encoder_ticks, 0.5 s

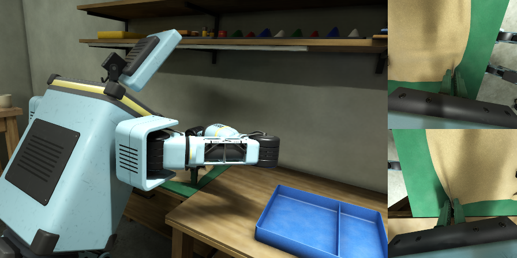R joints 122 51 -97 133 82 -84 -23, 391 -193 13, 5 1 -100, 97 26 5, 9. L joints 116 19 -91 123 80 -92 9, 363 24 13, 5 0 -100, -99 9 -5, 8. Torso joints 326. Base. Camera -428 -712 513, 81 53 -27, 56 -83 5
3437,2632,940,3560,2982,1096,1788,9,3362,2260,1016,3445,2960,1007,2150,8,326,0,0,2048

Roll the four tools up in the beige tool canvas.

3435,2626,942,3544,2983,1097,1779,3,3361,2260,1015,3431,2958,1010,2136,1,326,0,0,2048
